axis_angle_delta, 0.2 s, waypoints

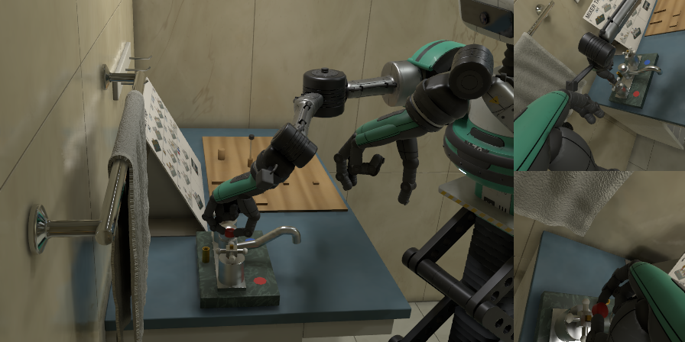R 650 -73 130, 0 -1 -100, 71 -71 1, 6, tips 17 31 107, 18 61 109, 7 45 63, -10 43 56, -22 42 51. L 531 175 320, 0 0 -100, -49 87 0, 69, tips 15 -4 125, 24 -89 126, 6 -89 126, -10 -40 66, -21 -39 60. Base. Camera 1053 780 669, -43 -81 -39, -89 45 5

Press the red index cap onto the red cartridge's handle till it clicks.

right position: 0.0 -0.1 0.0; rotation: 0.38 -0.87 0.31 0.2; gripper: 0.0; thumb: 0.1 0.3 -0.2; index: 0.2 -0.8 -0.3; middle: 0.0 0.0 0.0; ring: 0.0 0.0 0.0; little: 0.1 -0.1 0.1
left position: 0.0 0.0 0.0; gripper: 6.9; thumb: 0.0 0.0 0.0; index: 0.0 0.0 0.0; middle: 0.0 0.0 0.0; ring: 0.0 0.0 0.0; little: 0.0 0.0 0.0
